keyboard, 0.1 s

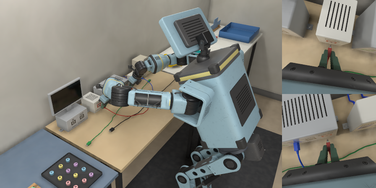R -74 1023 1689, -36 90 26, 58 0 82, 11. L -242 1023 1453, -37 90 25, 58 1 82, 11. Base. Camera 1076, 0 54 84, 100 0 0

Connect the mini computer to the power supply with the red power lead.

R> a4 w3 x11 L> a4 w3 x11
